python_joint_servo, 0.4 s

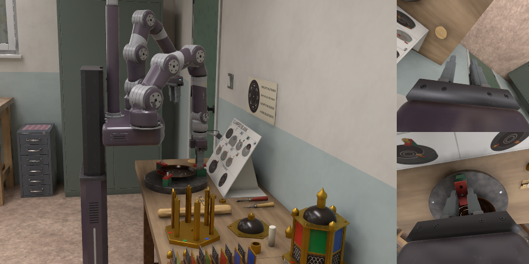R joints -35 38 26 110 2 4 -148, 323 -5 912, 1 1 -100, 1 -100 -1, 24. L joints 41 -6 12 129 1 38 -12, 269 365 1158, 8 5 -100, -48 87 1, 34. Torso joints 817. Base. Camera -102 -1809 1470, 22 95 -22, 98 -22 3
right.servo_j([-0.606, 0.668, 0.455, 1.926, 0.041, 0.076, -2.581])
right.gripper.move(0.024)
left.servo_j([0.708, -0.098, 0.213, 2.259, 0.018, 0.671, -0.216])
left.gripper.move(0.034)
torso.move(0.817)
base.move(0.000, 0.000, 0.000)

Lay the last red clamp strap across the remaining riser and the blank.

right.servo_j([-0.608, 0.689, 0.462, 1.912, 0.040, 0.062, -2.578])
right.gripper.move(0.000)
